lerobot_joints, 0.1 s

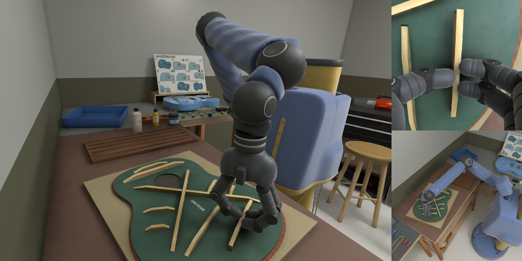R joints 134 -13 -118 76 -62 53 68, 706 307 37, -5 0 -100, -39 92 2, 2, tips 0 -13 158, 15 12 160, -15 12 160. Torso joints 346. Base. Camera 1038 541 377, -60 -73 -33, -78 62 3
{"j1.pos": 133.7, "j2.pos": -13.1, "j3.pos": -117.7, "j4.pos": 75.9, "j5.pos": -62.1, "j6.pos": 52.7, "j7.pos": 68.0, "grip.pos": 2, "thumb_x.pos": 0.0, "thumb_y.pos": -13.1, "thumb_z.pos": 158.2, "index_x.pos": 15.2, "index_y.pos": 11.7, "index_z.pos": 159.7, "middle_x.pos": -15.2, "middle_y.pos": 11.7, "middle_z.pos": 159.7, "t1.pos": 345.8, "forward.pos": 0.0, "left.pos": 0.0, "turn_left.pos": 0.0}

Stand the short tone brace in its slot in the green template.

{"j1.pos": 133.7, "j2.pos": -13.0, "j3.pos": -117.6, "j4.pos": 76.1, "j5.pos": -62.0, "j6.pos": 52.6, "j7.pos": 68.2, "grip.pos": 0, "thumb_x.pos": 0.0, "thumb_y.pos": -5.4, "thumb_z.pos": 154.0, "index_x.pos": 15.2, "index_y.pos": 5.2, "index_z.pos": 156.7, "middle_x.pos": -15.2, "middle_y.pos": 5.8, "middle_z.pos": 156.8, "t1.pos": 345.9, "forward.pos": 0.0, "left.pos": 0.1, "turn_left.pos": 0.0}
